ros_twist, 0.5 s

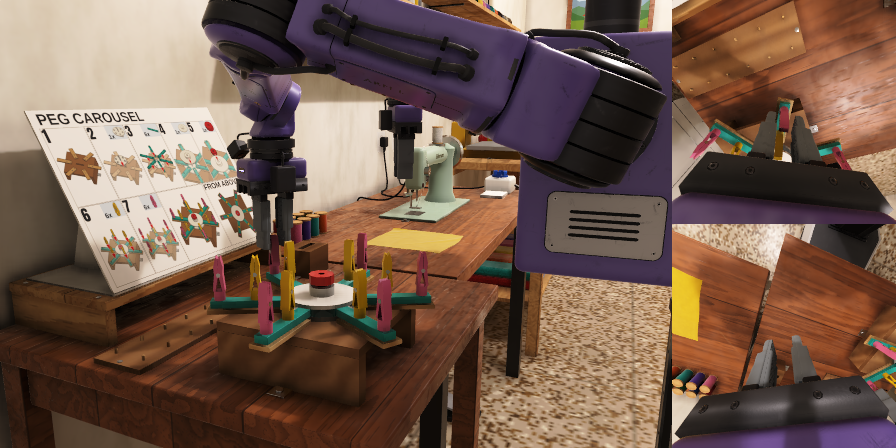R 380 -261 216, 0 0 -100, -45 89 0, 24. L 493 41 142, 0 1 -100, -56 -83 -1, 24. Base. Camera 69 793 346, 38 -90 -21, -92 -39 -1

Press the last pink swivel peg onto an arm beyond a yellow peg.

right_twist: {linear: {x: 0.000, y: 0.000, z: 0.000}, angular: {x: 0.00, y: 0.00, z: 0.00}}
right_gripper: {position: 0.024}
left_twist: {linear: {x: -0.024, y: -0.004, z: 0.122}, angular: {x: 0.00, y: 0.00, z: 0.00}}
left_gripper: {position: 0.094}
cmd_vel: {linear: {x: 0.000, y: 0.000}, angular: {z: 0.000}}
